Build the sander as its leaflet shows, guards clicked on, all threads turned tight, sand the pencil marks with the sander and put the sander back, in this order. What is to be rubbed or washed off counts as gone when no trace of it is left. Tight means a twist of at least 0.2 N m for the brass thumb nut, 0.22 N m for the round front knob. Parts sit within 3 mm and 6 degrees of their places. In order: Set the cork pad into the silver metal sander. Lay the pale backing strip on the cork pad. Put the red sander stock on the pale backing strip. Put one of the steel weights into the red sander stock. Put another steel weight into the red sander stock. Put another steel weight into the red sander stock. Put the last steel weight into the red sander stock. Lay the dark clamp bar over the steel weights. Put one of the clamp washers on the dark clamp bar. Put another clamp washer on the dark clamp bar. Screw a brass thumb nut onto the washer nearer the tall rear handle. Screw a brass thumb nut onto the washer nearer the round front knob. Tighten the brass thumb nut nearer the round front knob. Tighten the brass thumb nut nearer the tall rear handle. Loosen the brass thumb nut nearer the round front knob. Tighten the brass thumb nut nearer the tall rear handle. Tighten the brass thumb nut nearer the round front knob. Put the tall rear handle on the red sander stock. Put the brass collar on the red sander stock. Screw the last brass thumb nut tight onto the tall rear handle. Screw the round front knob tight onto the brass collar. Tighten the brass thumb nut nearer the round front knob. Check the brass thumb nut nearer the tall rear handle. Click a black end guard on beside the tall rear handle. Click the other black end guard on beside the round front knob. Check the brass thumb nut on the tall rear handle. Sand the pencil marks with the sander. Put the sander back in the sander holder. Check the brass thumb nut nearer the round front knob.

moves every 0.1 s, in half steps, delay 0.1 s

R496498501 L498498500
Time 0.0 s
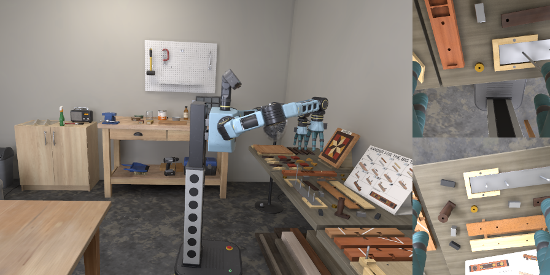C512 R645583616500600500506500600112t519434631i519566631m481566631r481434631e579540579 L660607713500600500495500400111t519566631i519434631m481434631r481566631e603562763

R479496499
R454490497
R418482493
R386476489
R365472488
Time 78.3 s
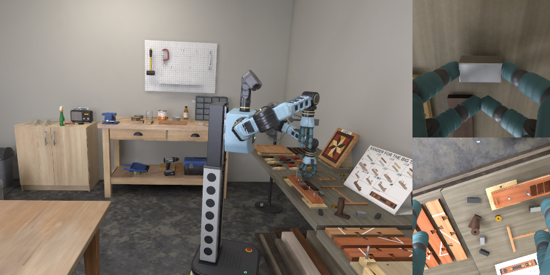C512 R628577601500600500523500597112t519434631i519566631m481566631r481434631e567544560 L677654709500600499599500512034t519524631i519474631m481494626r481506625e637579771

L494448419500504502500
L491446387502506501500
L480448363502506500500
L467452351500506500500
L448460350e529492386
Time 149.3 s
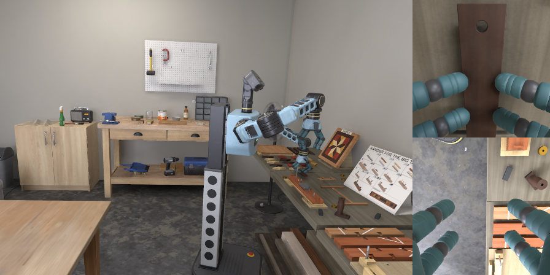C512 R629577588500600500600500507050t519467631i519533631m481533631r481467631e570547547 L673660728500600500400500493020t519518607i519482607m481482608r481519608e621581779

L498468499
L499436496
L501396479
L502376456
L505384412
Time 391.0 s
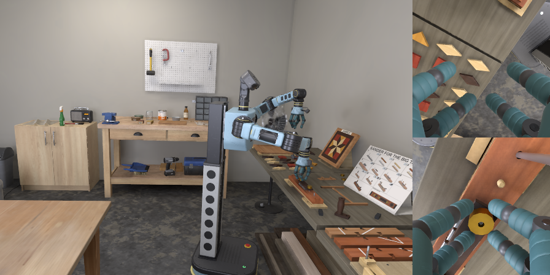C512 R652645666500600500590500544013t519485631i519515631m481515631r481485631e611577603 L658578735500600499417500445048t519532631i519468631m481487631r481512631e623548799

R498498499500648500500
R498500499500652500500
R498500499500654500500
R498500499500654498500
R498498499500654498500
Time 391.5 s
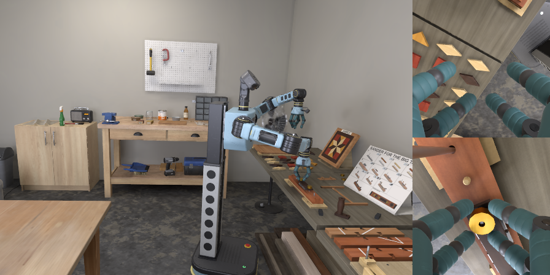C512 R652645666500600500584500446013t519485631i519515631m481515631r481485631e610580603 L658578735500600499417500445048t519532631i519468631m481487631r481512631e623548799

R496500499500654500500
R496500499502654500500
R498498499500654500500
R498498499500654498500
R498500500500654500500
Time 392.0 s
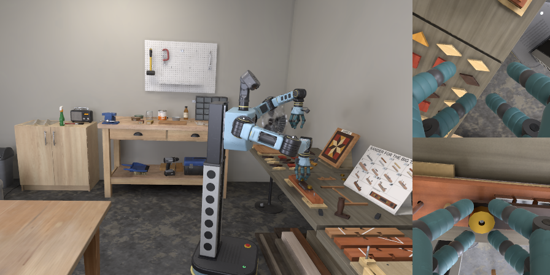C512 R652645666500600500495500400013t519485631i519515631m481515631r481485631e610583603 L658578735500600499417500445048t519532631i519468631m481487631r481513631e623548799

R498500500500654500500
R498500499500654500500
R498498499500656500500
R498498499500656500500
R498500499500654500500
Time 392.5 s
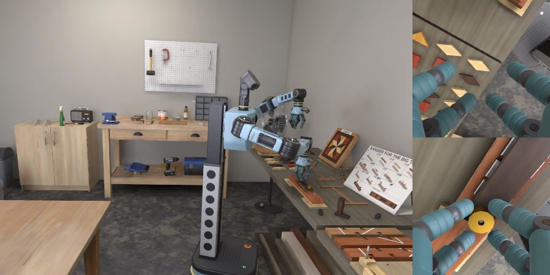C512 R652645666500600500410500456013t519485631i519515631m481515631r481485631e609586603 L658578735500600499417500445048t519532631i519468631m481487631r481512631e623548799

R498500500500654500500
R498500500500654500500
R498500499500654500500
R498500499500654500500
R498500499500654500500
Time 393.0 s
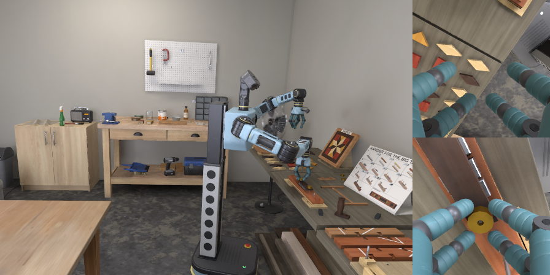C512 R652645666500600500417500556013t519485631i519515631m481515631r481485631e608590604 L658578735500600499417500445048t519532631i519468631m481487631r481512631e623548799

R498498499500654500500
R498500499500654500500
R498498499500648500500
R498500499500608500500
R498498499500562500500
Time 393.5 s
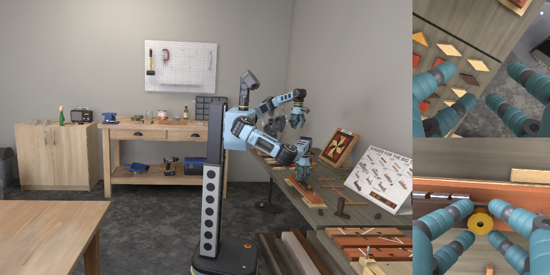C512 R652645666500600500502500600013t519485631i519515631m481515631r481485631e606595605 L658578735500600499417500445048t519532631i519468631m481487631r481513631e623548799

hold
hold
hold
hold
R498500500500486500500t500505500i500495500m500495500r500504500
R498500500500468500500
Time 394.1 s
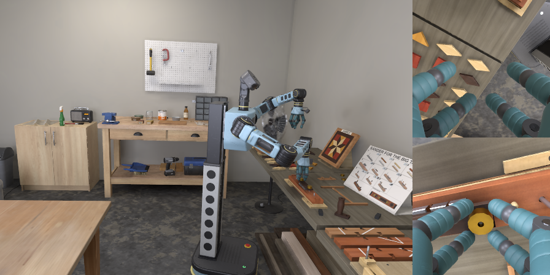C512 R652645666500600500513500599013t519485631i519515631m481514631r481485631e606595605 L658578735500600499417500445048t519532631i519468631m481487631r481512631e623548799

R498498500500430500500t500505500i500495500m500495500r500505500
R498498499500392500500t500506500i500495500m500495500r500505500
R498498499500364500500t500505500i500495500m500495500r500505500
R498500499500352500500t500501500i500495500m500495500r500499500
R498498499500348500500t500503498i500495498m500495498r500505498
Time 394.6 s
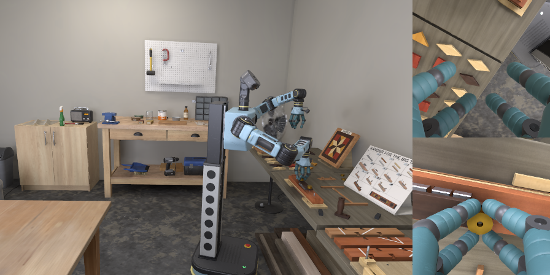C512 R652645666500600500455500589000t519493631i519508631m481507631r481491631e607592604 L658578735500600499417500445048t519532631i519468631m481487631r481512631e623548799

R500498498500348500500t500507497i500490496m500491496r500510496
R500498498500346500500t500510496i500486493m500488494r500516494
R500498498500346500500r500514494
R498498500500346500500
R498498500500346500500t499506497
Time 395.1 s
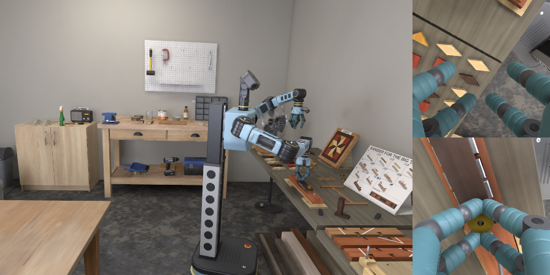C512 R652645666500600500400500506000t519497630i519506631m481502630r481494631e609587604 L658578735500600499417500445048t519532631i519468631m481487631r481512631e623548799

R500500500500346500500r500512494
R500500500500346500500
R500500502502346500500
R499500502502344500500
R499500502500344500500
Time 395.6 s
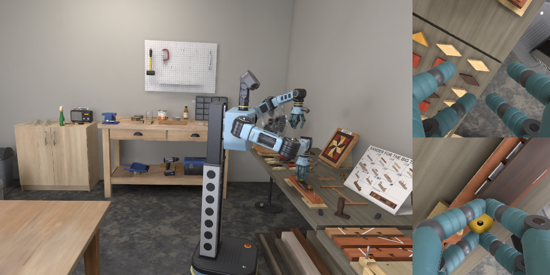C512 R652645666500600500445500416000t519498629i519509632m481503630r481493631e609584603 L658578735500600499416500445048t519532631i519468631m481487631r481513631e623548799

R499500502500344500500
R499500502500346500500
R499500502500346500500
R498500500500346500500
R498500500502346500500
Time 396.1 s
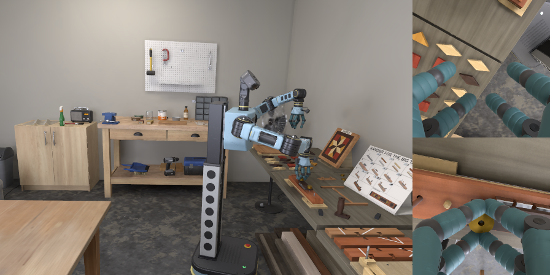C512 R652645666500600499546499411000t519498629i519509632m481503630r481492631e610581603 L658578735500600499417500445048t519532631i519468631m481487631r481513631e623548799

R498500500500346500500
R498500500500344500500
R498500500500344500500
R498500500500344502500
R498500500500346502500
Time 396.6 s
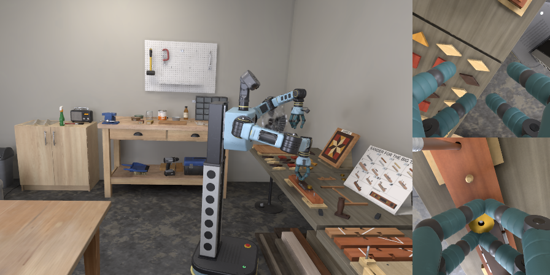C512 R652645666501600500600499496000t519498629i519508632m481503630r481492631e611578603 L658578735500600499417500445048t519532631i519468631m481487631r481512631e623548799

R496500501500354500500
R496500501500392500500
hold
R498500500500474500500
hold
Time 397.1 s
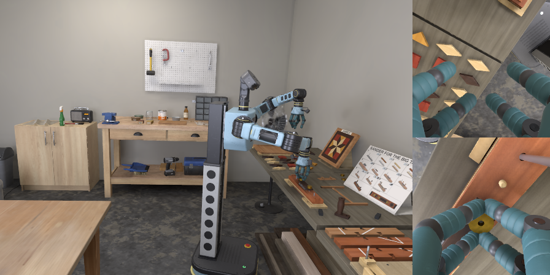C512 R652645666500600500574500567000t519498630i519508632m481503630r481492631e611577603 L658578735500600499417500445048t519532631i519468631m481487631r481513631e623548799

hold
hold
hold
Rt499504498i500487494m500491496r500512495
Rt499498499i500494496m500499498r500505497
Rt499491501i500503499m500508501r500496500
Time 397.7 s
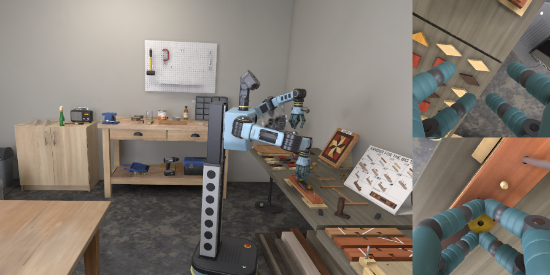C512 R652645666500600500573500568000t519497630i519508632m481503630r481492631e611577603 L658578735500600499417500445048t519532631i519468631m481487631r481512631e623548799

Rt499489502i500507500m500511501r500493500
hold
Rt500493501m500507501
Rt500497500i500502500r500497500
Rt500499500m500501500r500499500
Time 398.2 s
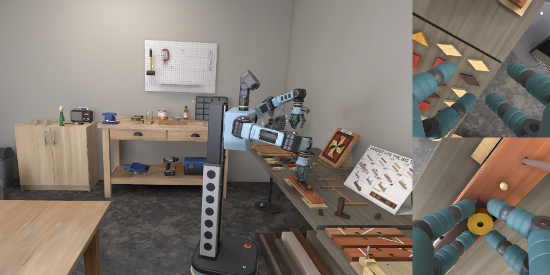C512 R652645666500600500573500568013t518485631i519514631m481514631r481486631e611577603 L658578735500600499417500445048t519532631i519468631m481487631r481513631e623548799

hold
Rt500501500
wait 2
R498500499500514500500
R498500499500532500500
R498500499500570500500
R498498499500608500500
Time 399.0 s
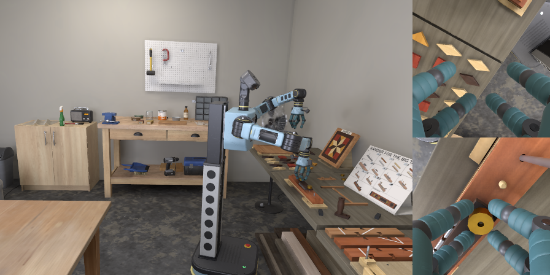C512 R652645666500600500582500557013t518485631i519515631m481514631r481485631e611577603 L658578735500600499417500445048t519532631i519468631m481487631r481513631e623548799

R498498499500634500500
R498498499500648500500
R496500499500652500500
R496500499500654500500
R498500499500654498500
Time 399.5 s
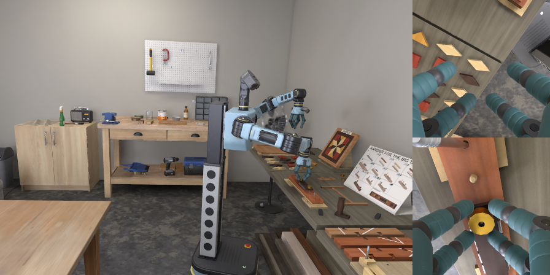C512 R652645666499600500593500464013t518485631i519515631m481514631r481485631e610579603 L658578735500600499417500445048t519532631i519468631m481487631r481512631e623548799

R498500500500654498500
R498500500500654498500
R498500499500654500500
R498498499500654500500
R498500499500654500500
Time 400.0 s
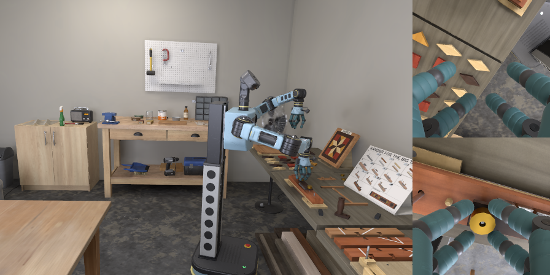C512 R652645666500600500515500401013t518485631i519515631m481514631r481485631e610582603 L658578735500600499417500445048t519532631i519468631m481487631r481512631e623548799

R498500499500654498500
R498500499500654498500
R498500499500654498500
R496498501500654500500
R496498499500654500500
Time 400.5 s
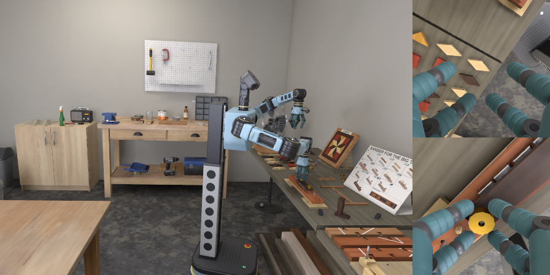C512 R652645666500600500421500438013t518485631i519515631m481514631r481485631e609585603 L658578735500600499417500445048t519532631i519468631m481487631r481512631e623548799

R498500499500654500500
R498500499500654500500
R498500499500654500500
R498500499500652500500
R498498500500654500500
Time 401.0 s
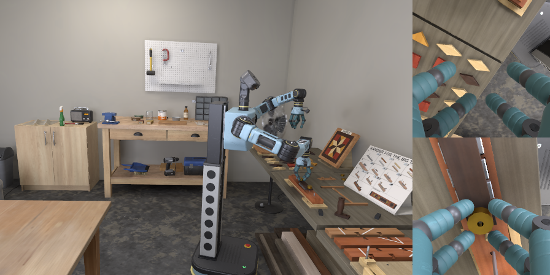C512 R652645666500600500407500538013t518485631i519515631m481514631r481485631e608589604 L658578735500600499417500445048t519532631i519468631m481487631r481513631e623548799

R498500500500654500500
R498498499500654500500
R498500499500654500500
R498498499500646500500
R498500499500606500500
